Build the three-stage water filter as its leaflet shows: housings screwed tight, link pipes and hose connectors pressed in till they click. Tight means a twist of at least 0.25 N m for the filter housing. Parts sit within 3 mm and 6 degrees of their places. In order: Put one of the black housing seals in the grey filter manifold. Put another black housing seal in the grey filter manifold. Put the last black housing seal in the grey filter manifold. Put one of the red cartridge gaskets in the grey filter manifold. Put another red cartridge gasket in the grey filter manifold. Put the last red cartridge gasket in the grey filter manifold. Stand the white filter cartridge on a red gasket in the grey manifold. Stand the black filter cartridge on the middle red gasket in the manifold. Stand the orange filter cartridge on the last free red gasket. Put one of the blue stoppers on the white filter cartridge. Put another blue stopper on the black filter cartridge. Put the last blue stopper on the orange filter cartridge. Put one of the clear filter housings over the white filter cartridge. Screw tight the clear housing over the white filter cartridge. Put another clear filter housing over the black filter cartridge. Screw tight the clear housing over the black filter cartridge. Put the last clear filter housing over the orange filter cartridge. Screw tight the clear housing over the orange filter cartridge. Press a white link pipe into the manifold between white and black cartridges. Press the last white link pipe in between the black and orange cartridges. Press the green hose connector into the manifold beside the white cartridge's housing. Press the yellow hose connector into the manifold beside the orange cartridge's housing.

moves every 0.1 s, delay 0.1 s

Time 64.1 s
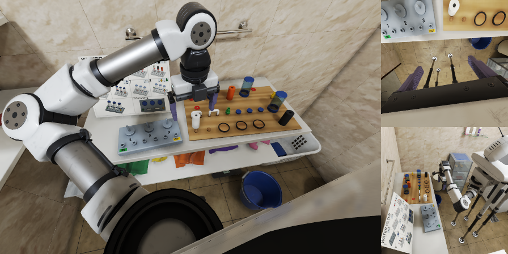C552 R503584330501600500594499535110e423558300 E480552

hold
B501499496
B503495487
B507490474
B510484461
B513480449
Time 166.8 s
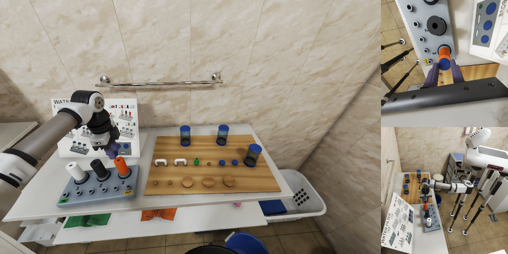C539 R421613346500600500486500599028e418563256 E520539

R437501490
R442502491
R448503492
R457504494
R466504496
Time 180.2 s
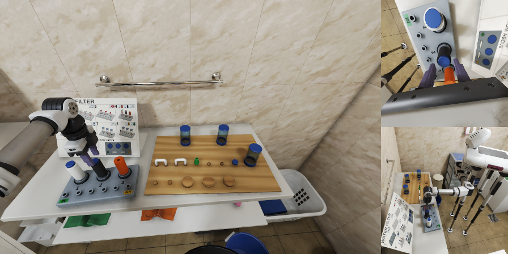C539 R405616343500600500485500599043e417567253 E520539

R543495506500504500500
R552500507500504500500
R559503508500505500500
R564507508500506500500
R567509509500506500500e502505521
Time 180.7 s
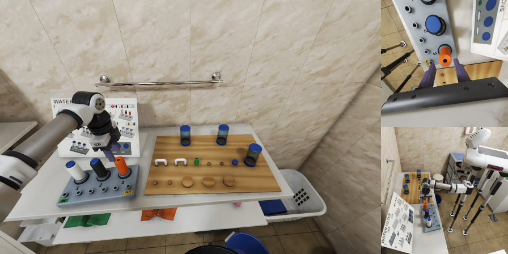C539 R429614346500600500492500600043e418564256 E520539

R567511509500505499500e504506528
R567512509500506499500
R567513509500506500500
R568513509500506500500
R568514510500506499500
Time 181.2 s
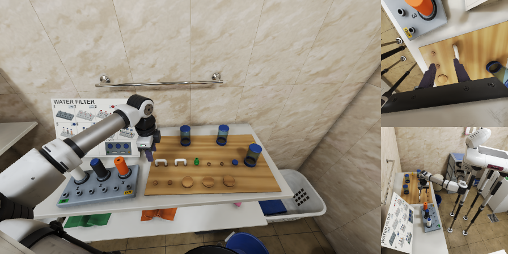C539 R464620351499600500503500600043e421566271 E520539

R567515509500506499500
R567515509500506500500
R567514509500506500500
R567515509500506499500
R567516510500506499500
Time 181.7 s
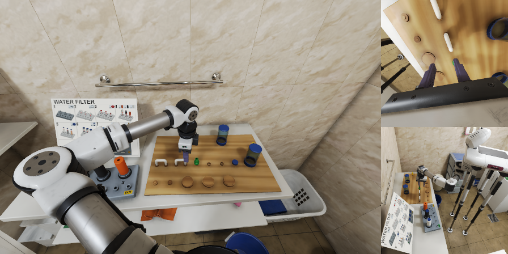C539 R500628355499600500514500599043e432567295 E520539

R566516509500505500500
R566515509501505500500
R563515509501506499500
R559514508500506499500
R551513507500504500500
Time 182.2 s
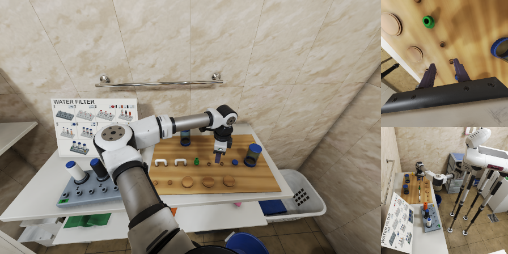C539 R535636360500600500524500597043e454571318 E520539

R543511506501503500500
R531508505501503499500
R518505503
R508502501
R502500500500500500500
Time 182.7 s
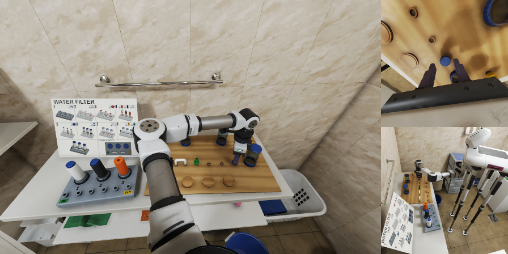C539 R555641362500600500530500595043e471574328 E520539

R500500500
hold
hold
R500506500
R501512500
R501515500
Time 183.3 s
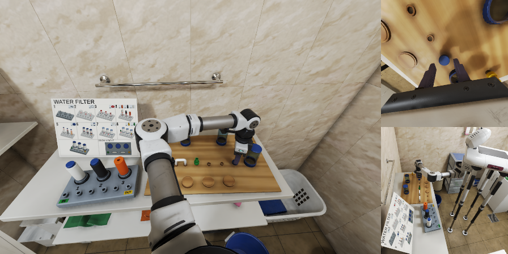C539 R556642363500600500530500595043e472575328 E520539

R500514500
R500509500
R500504500
hold
R500501500
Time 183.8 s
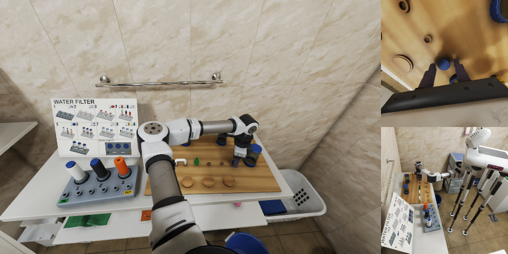C539 R556648363500600500530500595043e472578329 E520539

R500500500500500500479
hold
hold
hold
hold
R500501500
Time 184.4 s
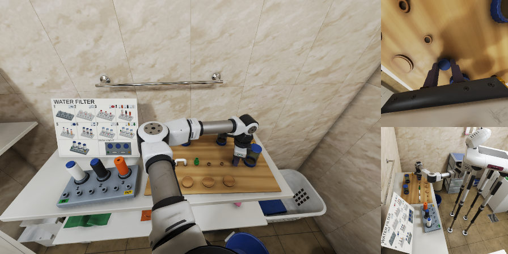C539 R556648363500600500530500595028e472578329 E520539

R500501500500500500492
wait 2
R500492500
R498484500
R489478499500499500500e489493495
R479477497500498500500e479491490
R468478496500497500500
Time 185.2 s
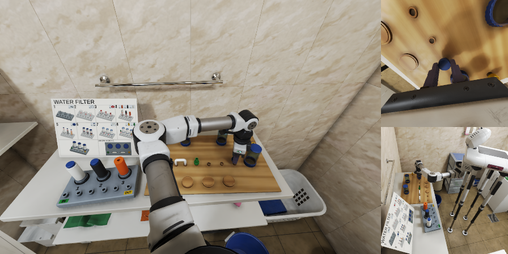C539 R553642362500600500529500596028e470576328 E520539

R460478495500496500500
R451479494500495500500
R445480492500494500500
R440481491499494500500
R437481492499494501500
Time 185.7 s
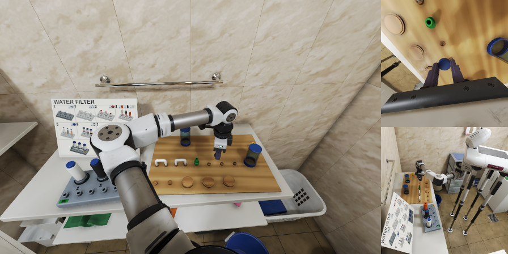C539 R529630359501600501521499598028e451569316 E520539

R435482491499493501500
R433484491500493501500
R433485491500493500500
R433486491500493500500
R433487491500494500500
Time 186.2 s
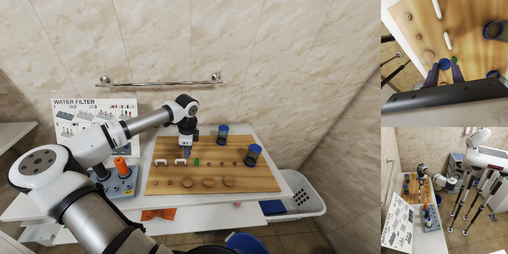C539 R494621355500600501508499600028e431565292 E520539

R433488491500494500500
R432489491499493501500
R432490491499493501500
R435492492500493500500
R439494492500494500500
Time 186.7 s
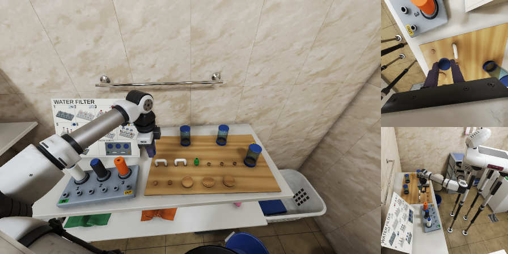C539 R458615350500600500496500600028e420564269 E520539

R444496493500494501500
R449499494500495501500
R457501495500496501500
R466503495500497500500
R478503497500497500500
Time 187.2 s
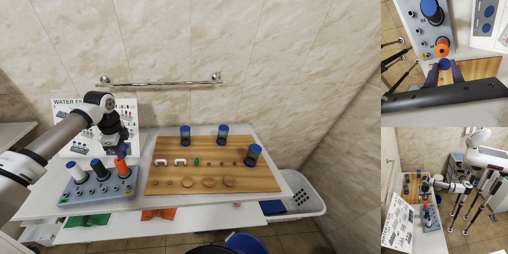C539 R431614347500600500487500599028e418565257 E520539

R488502499
R496501500
hold
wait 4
R501500500
hold
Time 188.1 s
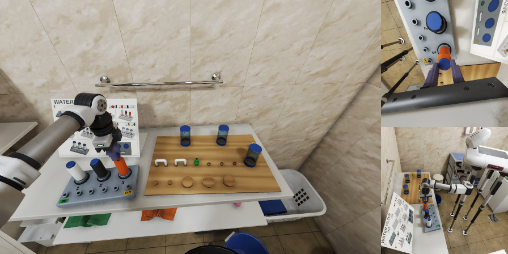C539 R426615346500600500485500599028e417566255 E520539

hold
hold
R500506500
R500512500
R500514500
R500511500e499508501
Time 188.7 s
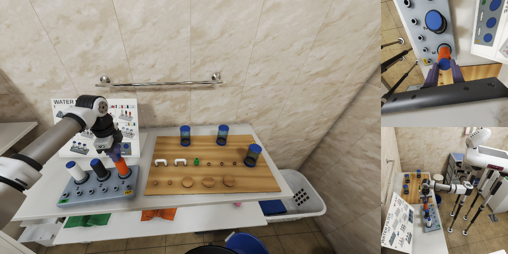C539 R426618346500600500485500599028e417567255 E520539

R500507500e499507500
hold
R500501500
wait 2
R500501501500500501516
hold
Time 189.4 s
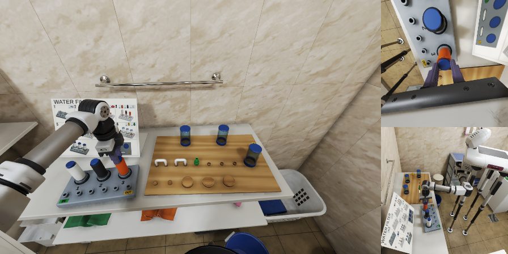C539 R426621346500600500485500599028e417570255 E520539

hold
hold
hold
hold
R500496500
R501488500
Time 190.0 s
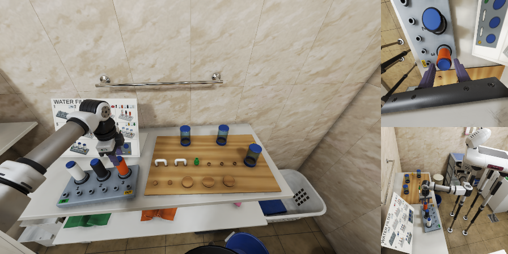C539 R426621346499600500485500599044e417569256 E520539

R505483501500496500500
R511483504500489500500
R519486507500481500500
R525490510500474500500
R530493513500469500528
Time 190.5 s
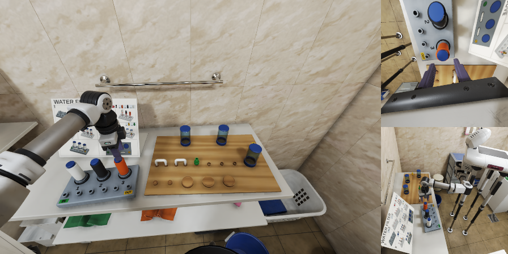C539 R431614348499600500471499596044e418565258 E520539

R534496516500465500500
R536498518500462500500
R537500520500460500500
R537501521500460500500
R536502523500460500500
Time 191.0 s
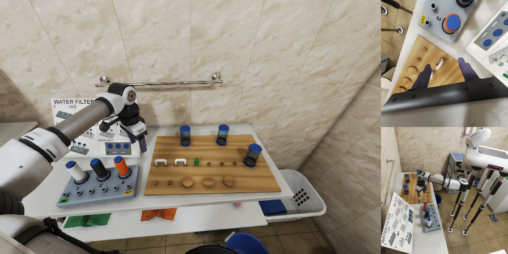C539 R449612356499600500419500559072e422559269 E520539

R535503524500460500500
R534503525500460501500
R533504527501460501500
R532505528501460501500
R531505529501460500500
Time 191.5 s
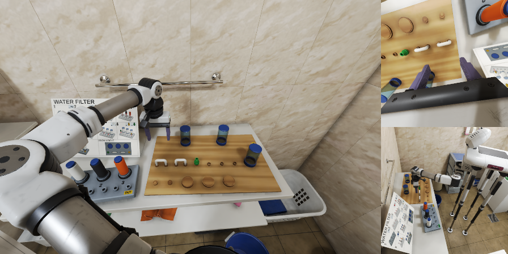C539 R467613369499600499401499490072e430554286 E520539

R530505530500460500500
R529505531500460500500
R528506532501460501500
R525505531501462501500
R523505530501464501500
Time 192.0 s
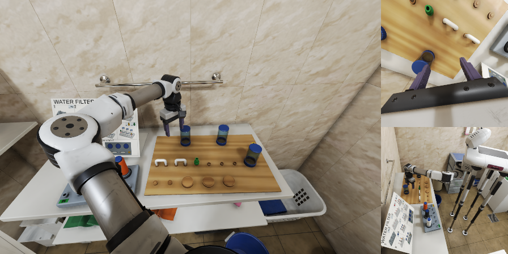C539 R483616385500600499433500426072e444552303 E520539

R519505527501468500500
R516505523500474500500
R511503517500481500500
R507502510501489500500
R503500505501495500500
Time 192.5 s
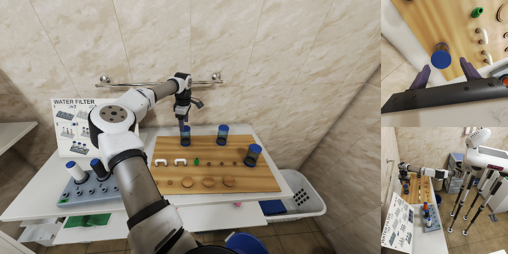C539 R493618398500600499479499402072e456554315 E520539

hold
hold
hold
R499506501
R499513501
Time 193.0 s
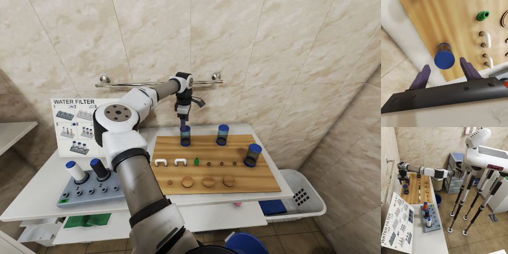C539 R494618399500600500484500401072e457555316 E520539

R499518501
R500519500
R501519500
R500518500
R500515500
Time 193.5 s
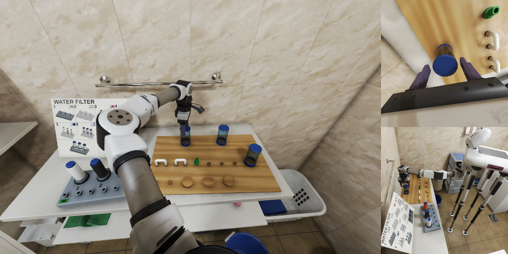C539 R493628400500600500484500401072e457558317 E520539

R500511500
R500506500
R500503500
hold
hold
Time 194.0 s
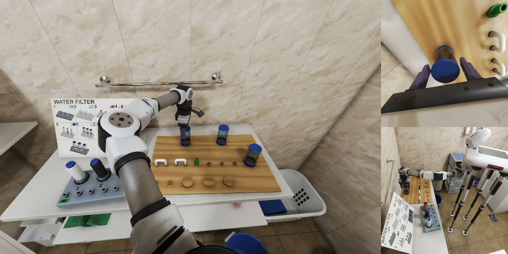C539 R493632400500600500484500401072e456561317 E520539

R500500500500499500475
hold
hold
hold
hold
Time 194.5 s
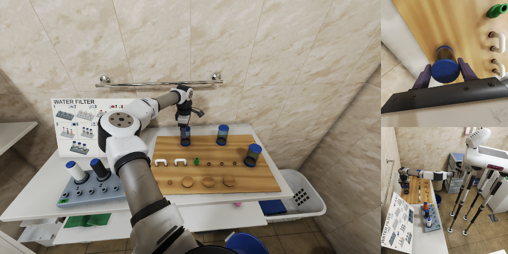C539 R493632400500600500485500401056e456561317 E520539

hold
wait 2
R499491500500500500490
R498483499
R491477495500496500500
R482476490500492500500
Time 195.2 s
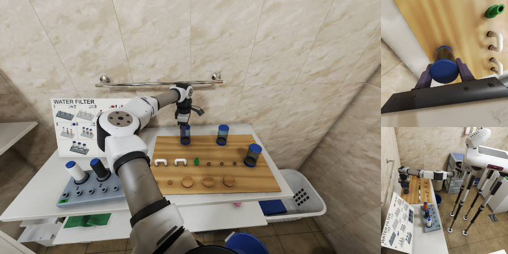C539 R493629399500600500485500401055e456559317 E520539

R472474485500488500500
R465474480500485500500
R459473476499482500500e472493471
R453474474499480500500e470497468
R448475472500478500500e469500465
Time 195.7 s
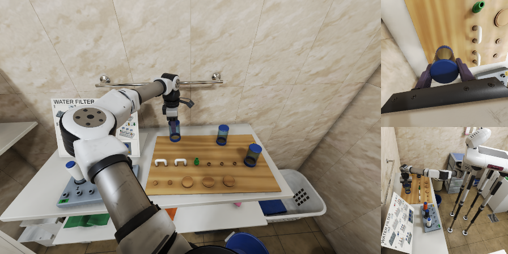C539 R478615391500600501508500400055e446552306 E520539

R445475470500477500500e472496463
R443476469499476500500e477492462
R443477469499475500500e480492461
R442480468500475500500e479501463
R441482468500475500500e482502464
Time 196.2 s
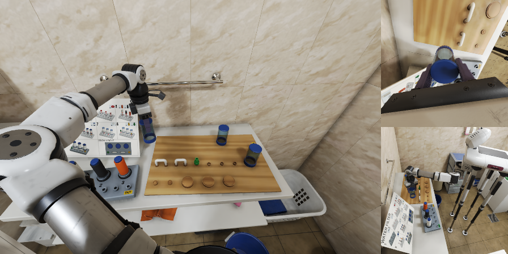C539 R449602375501600500549500413055e432549286 E520539

R440485467500475500500
R441487467499474501500
R441491467499474501500
R442494468500475500500
R444497470500476500500
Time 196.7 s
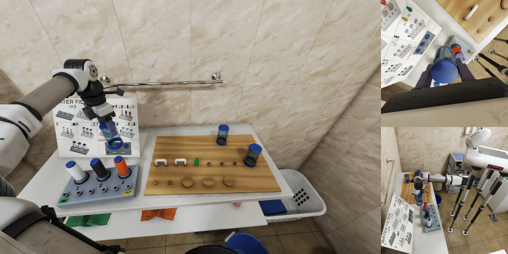C539 R417595358500600500583500444055e425548268 E520539

R448500471500477500500
R453503474500480501500
R457506477500482501500
R465507481500485500500
R473508485500488500500
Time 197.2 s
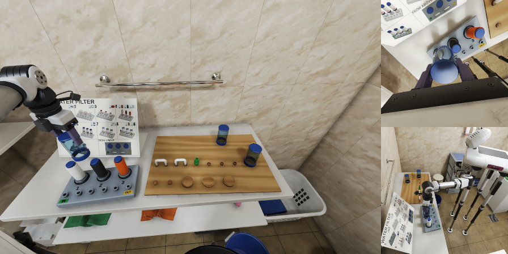C539 R391595344500600501598500480055e423548259 E520539

R483506491500493501500
R491504495500496501500
hold
R499500499
hold
